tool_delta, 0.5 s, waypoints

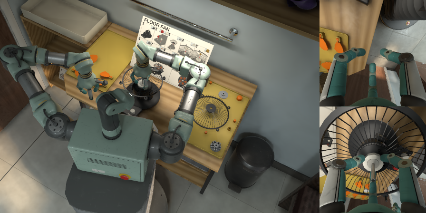R -27 1267 967, 0 100 0, -65 0 -76, 44, tips 0 -29 147, 26 14 146, -26 16 146. L -285 1257 884, 0 100 0, 28 0 -96, 41, tips 0 28 147, 25 -14 146, -24 -14 146. Base. Camera 2167, 4 84 54, 100 -5 0

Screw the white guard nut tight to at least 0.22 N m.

R500501500500500551485t500515494i481490492m515490494 L500500500500500500499t500500500i500500500m500500500 B500500500
